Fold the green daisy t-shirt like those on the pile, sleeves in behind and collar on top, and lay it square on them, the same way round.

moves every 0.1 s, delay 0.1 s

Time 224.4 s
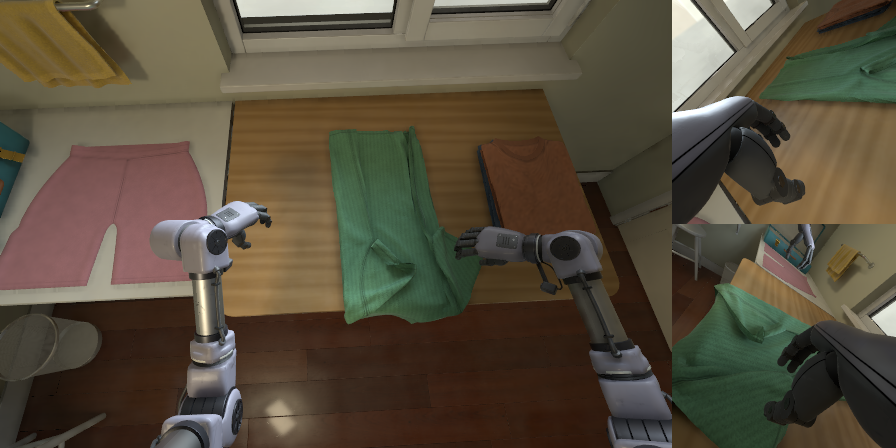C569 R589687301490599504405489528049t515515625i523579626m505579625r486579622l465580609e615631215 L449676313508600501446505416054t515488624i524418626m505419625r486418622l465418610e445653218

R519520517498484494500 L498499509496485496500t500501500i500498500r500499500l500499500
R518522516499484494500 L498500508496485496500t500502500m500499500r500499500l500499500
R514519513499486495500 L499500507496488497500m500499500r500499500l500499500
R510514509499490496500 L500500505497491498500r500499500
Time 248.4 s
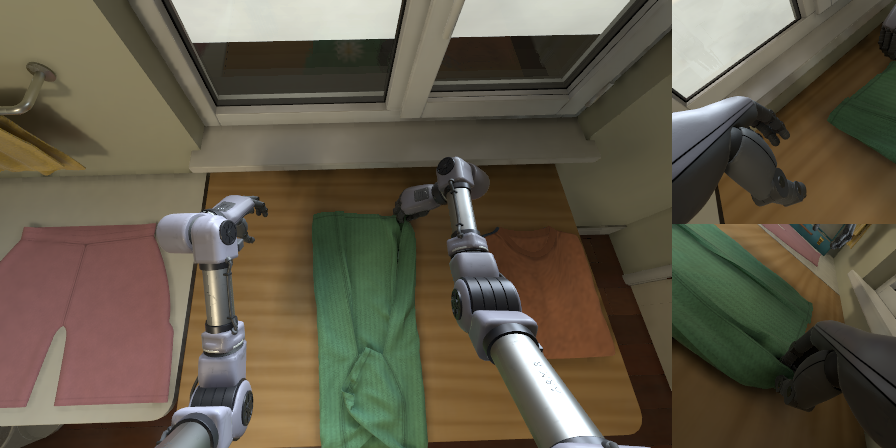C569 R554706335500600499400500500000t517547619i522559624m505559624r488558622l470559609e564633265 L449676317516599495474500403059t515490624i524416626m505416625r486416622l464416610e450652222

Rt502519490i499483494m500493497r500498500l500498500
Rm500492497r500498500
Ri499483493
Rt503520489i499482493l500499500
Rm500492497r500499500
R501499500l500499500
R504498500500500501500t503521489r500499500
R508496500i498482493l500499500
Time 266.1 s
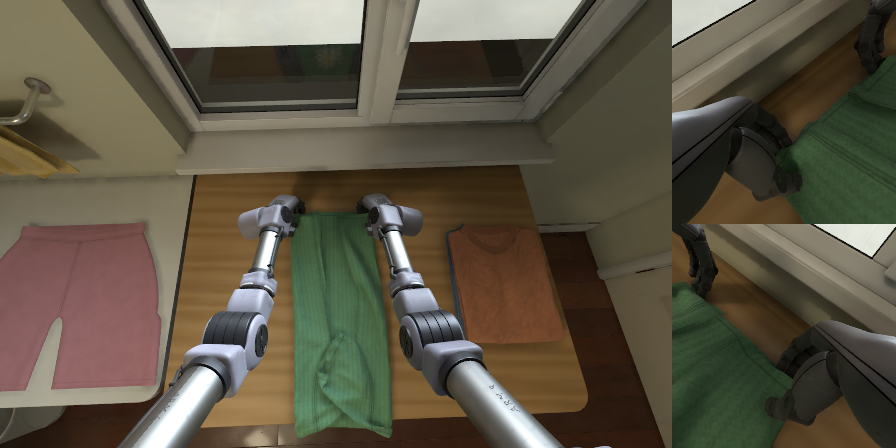C569 R523724344480598497467496594034t516520624i522569625m505568625r487568622l467570610e542642251 L469724343520598499473504404033t515479624i522431626m505432625r487432622l467430610e456640250

R501503495t499505500i500496500m500497500 L500503495t500495500m500503500
Rt499505500i500496500m500495500r500496500l501495500 L500503495t500493500i500505500m500505500r500505500l501504500
R501503496t499505500i500496500 Lt500495500
R501503496t499505500i500496500m500495500r500495500l501496500 L500503496t500495500i500505500m500505500r500505500l501504500
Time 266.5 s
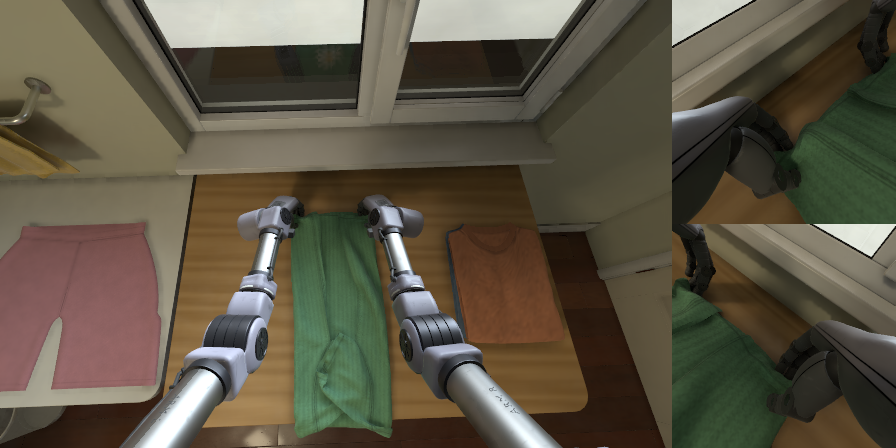C569 R523724343480598497467496594025t516524624i522564625m505564625r488564622l468565610e542642249 L468724342520598499473504404023t515475624i522436626m505436625r488436622l468435610e456641249

R501503495t499506500i500496500 L500503496t499495500m500503500
Rt499506500i500496500m500495500r500495500l501496500 L500504495t500495500i500505500m500504500r500504500l501505500
R500503496t499506500i500496500 L500503496t500495500
R501503496t499507500i500495500m500495500r500495500l501494500 L500503496t500494500i499506499m500505500r500505500l501506500
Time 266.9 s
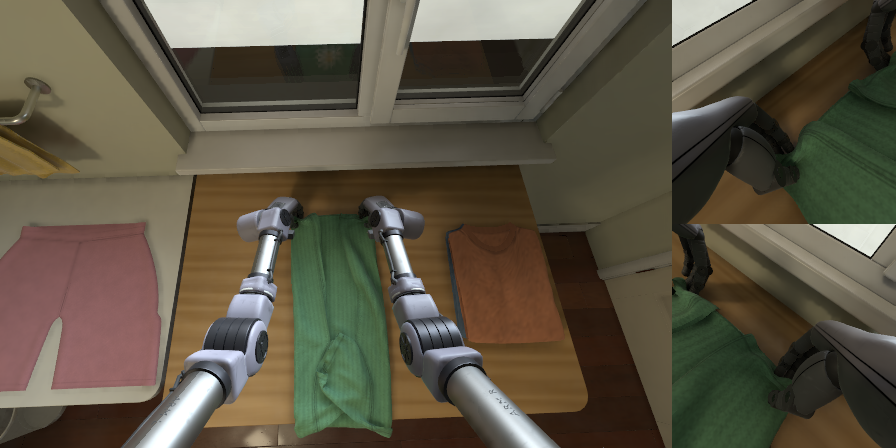C569 R523724342480598498467496594016t516529625i522560625m505559625r488559622l469561610e542643248 L468724341520598499473504404015t515471625i522440626m505441625r488441622l469439610e456642247

R501503495t500507499i500495500m500494500r500495500l501494500 L500503496t499494500i499508499m500505500r500505500l501506500
Rt500508499i500495500m500494500r500495500l501494500 L499503496t499494500m500505500r500505500l501506500
Rt500508499i499494499m500494499r500494500l501493499 Lt499493499i499507499m500506499r500505500l501507499
Rt500502499i499494499m500493499r501494500 L500504497t500498499i499508498m500506499r500505500
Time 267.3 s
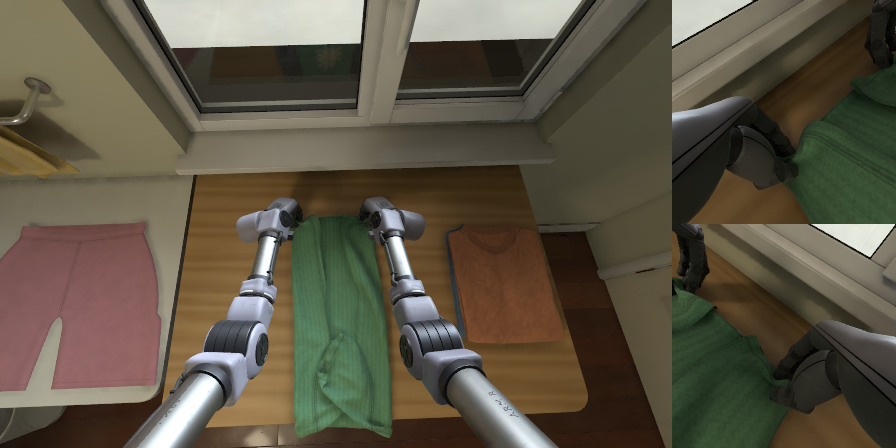C569 R523724341480598498467495594006t515533625i521555626m505554626r489554622l471554610e542644247 L468724340520598499473504404006t515467625i521445626m505446626r489446622l471446610e456642246

Ri499494499m500493499r501494500 Li500505499m500506499r500505500
R500504497i499494499 Lt501483495i499510497m500504498r500504500
Rt500512497i500496498m500496498r500498499 Lt503470489i499515493m500506496
Rt502526491i499490495m500494495 Lt504460481i498521490m500509494
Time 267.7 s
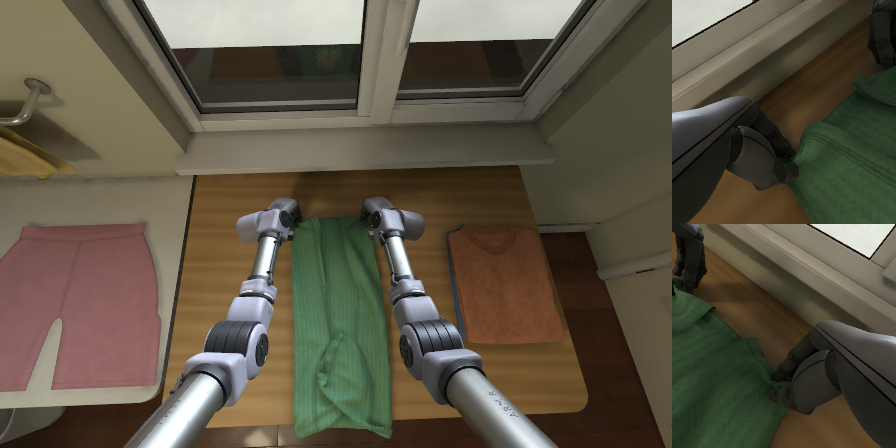C569 R523724341480598498467495594004t515531625i521551626m505550627r489548622l472549609e542644247 L468724341520598499473505404003t515467625i521448626m505450626r489452622l472451609e456642246

Rt504538484i499484492m500490494
Rt505540481i499483491m500488493
Rm500488494
Lm500511494
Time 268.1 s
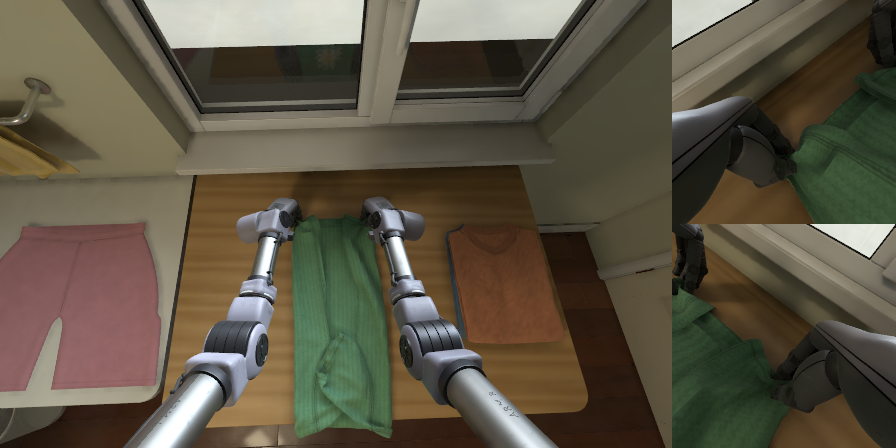C569 R523724341480598498467495594001t515535625i521551626m505551626r489548622l472549609e542644247 L468724340520598499473505404001t515463624i521447626m505448626r489453622l472451609e456642246

Lt505464482
Ri498480490
hold
R500500497 L500500496
R501496496500500501500 L499495495500500500500i498523489
R501490495 L500489495501500499500
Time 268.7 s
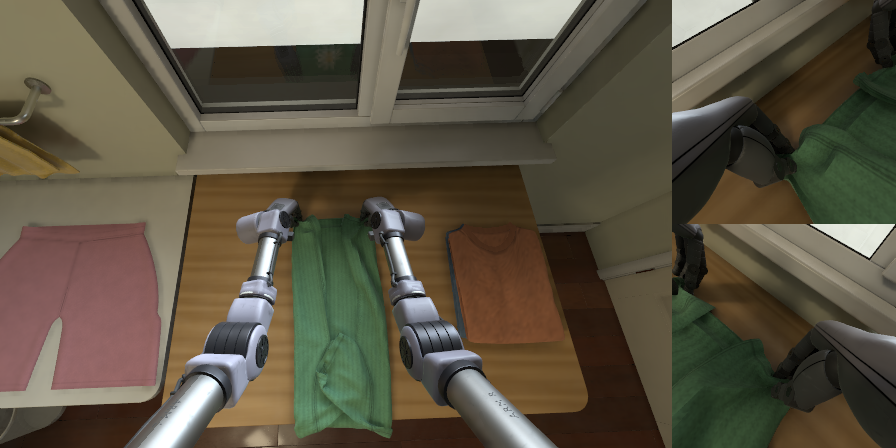C569 R523723341480598498467495594000t515536624i521551626m505552627r489548622l472549609e542644246 L468724340520598499473505404001t515463624i521446627m505448626r489453622l472451609e456643246

R501485497501500502500 L500483496
R500482497501500503500 L500481496501501498500
R501481497500500503500 L500481496500501497500
R501481496500500503500 L500481496500500497500
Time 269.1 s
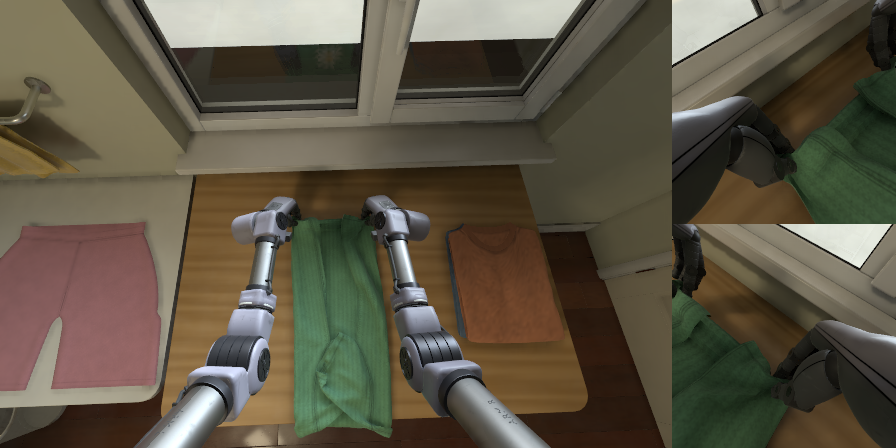C569 R524717339477597499467493594000t515536624i521551626m505552627r489548622l472549609e542646242 L468717338523597500473507404001t515463624i521446626m505448626r489453622l472451609e457645240

R500481497500500503500 L500481496500500497500
R501485496500500503500 L500485496500500497500
R500489498500500503500 L499489497500500497500
R501494499 L500494499
